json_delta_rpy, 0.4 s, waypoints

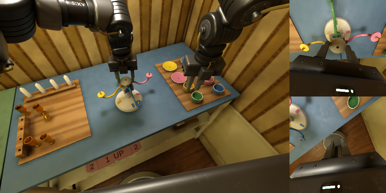R 410 -235 1011, 0 0 -100, -14 -99 0, 22. L 560 6 930, 0 0 -100, -4 -100 0, 53. Base. Camera 123 -12 1378, 59 -9 -80, -16 -99 0

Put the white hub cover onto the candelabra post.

{"right": {"position": {"x": 0.3, "y": -0.6, "z": 0.3}, "rotation": {"roll": -0.2, "pitch": 0.1, "yaw": 0.0}}, "left": {"position": {"x": 0.0, "y": 0.0, "z": -12.0}, "rotation": {"roll": -0.1, "pitch": -0.5, "yaw": 0.0}, "grip": 0.39}, "base": {"forward": 0.0, "left": 0.0, "turn_left": -0.1}}
